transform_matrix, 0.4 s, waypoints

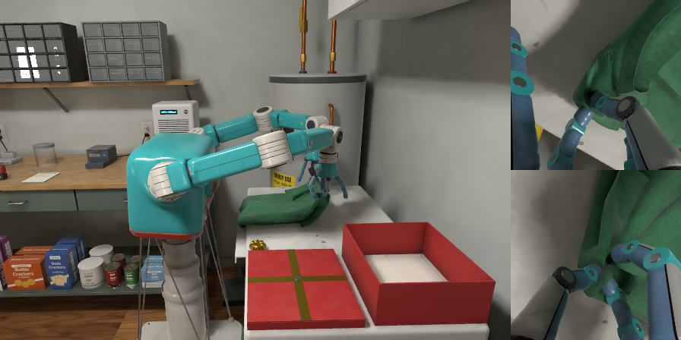R 548 -103 93, -4 1 -100, -1 100 1, 0, tips 0 -1 122, 28 0 123, 0 12 124, -76 0 122. L 545 89 97, -3 -1 -100, 1 -100 1, 1, tips 0 3 123, 83 0 119, 0 -11 123, -58 0 130. Base. Camera 306 -1214 529, 0 96 -29, 100 -1 -2
right matrix: -0.999 -0.009 -0.045 0.548 -0.009 1.000 0.009 -0.103 0.044 0.009 -0.999 0.093; gripper: 0.000; thumb: 0.000 -0.001 0.122; index: 0.028 0.000 0.123; middle: 0.000 0.012 0.124; ring: -0.076 0.000 0.122
left matrix: 0.999 0.010 -0.031 0.545 0.010 -1.000 -0.007 0.089 -0.031 0.007 -0.999 0.097; gripper: 0.001; thumb: 0.000 0.003 0.123; index: 0.083 0.000 0.119; middle: 0.000 -0.011 0.123; ring: -0.058 0.000 0.130
base: 0.000 0.000 0.000

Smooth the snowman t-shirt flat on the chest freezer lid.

right matrix: -0.995 -0.010 -0.100 0.586 -0.010 1.000 0.006 -0.102 0.100 0.007 -0.995 0.071; thumb: 0.000 0.032 0.087; index: 0.028 0.000 0.124; middle: 0.000 -0.034 0.070
left matrix: 0.996 0.017 -0.086 0.583 0.017 -1.000 -0.009 0.089 -0.086 0.008 -0.996 0.074; gripper: 0.000; thumb: 0.000 -0.032 0.087; index: 0.084 0.000 0.117; middle: 0.000 0.032 0.071; ring: -0.057 0.000 0.129
base: 0.000 0.000 0.001
